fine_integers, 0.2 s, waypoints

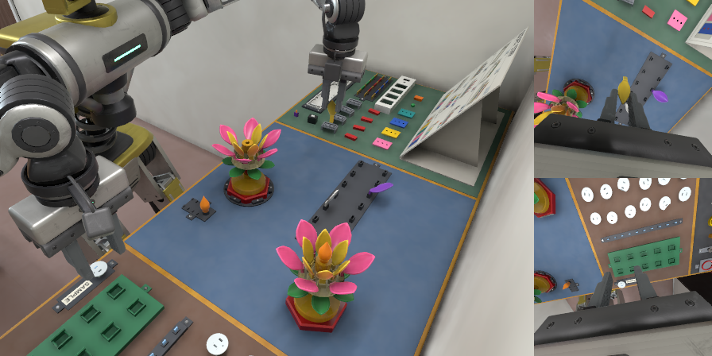R 300 -330 237, 0 0 -100, -21 -98 0, 38. L 458 218 202, 1 1 -100, 100 1 1, 20. Base. Camera 607 -522 633, -28 69 -66, 92 39 1
29990,-32984,23701,-31232,3341,31,3843,45817,21765,20242,-22038,-22319,-207,1957,0,0,0

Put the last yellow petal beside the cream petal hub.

29990,-32980,23684,-31234,3340,22,3843,42648,19907,21739,-26763,-16478,-43,1734,0,0,0
